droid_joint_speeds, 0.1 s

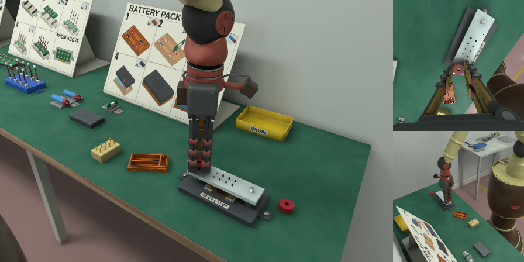R joints 68 16 38 95 0 31 -137, 229 -483 71, 0 0 -100, -94 35 0, 28. Torso joints 260. Base. Camera -232 -329 452, 80 -25 -55, -27 -96 4

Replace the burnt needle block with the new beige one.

[0.00, 0.00, 0.00, 0.00, 0.01, 0.00, -1.78, 0.71, 0.000, 0.000, 0.000, 0.00]
